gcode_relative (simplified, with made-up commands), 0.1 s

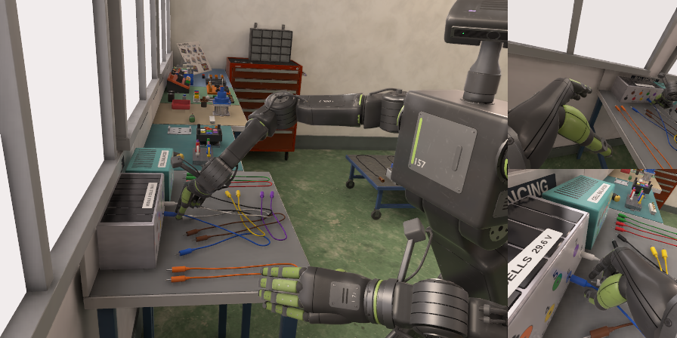R 597 -415 38, 43 -12 -89, -26 -97 1, 10, tips 11 30 124, 15 66 125, 6 44 71, -10 41 63, -21 40 57. L 526 162 191, -2 -85 -53, -96 17 -23, 96, tips 15 12 123, 21 -106 124, 4 -106 125, -13 -107 122, -28 -104 102. Base. Camera 833 653 602, -37 -85 -36, -92 38 6

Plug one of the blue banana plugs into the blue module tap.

T1 G91 G1 X0.0 Y0.0 Z0.0 A0.0 B0.0 C0.0 S7.4
T1 M100 (thumb) 1.5 3.5 -0.5
T1 M100 (index) 0.2 -2.1 -0.2
T1 M100 (middle) 0.0 0.1 1.0
T1 M100 (little) -0.3 -0.6 1.6
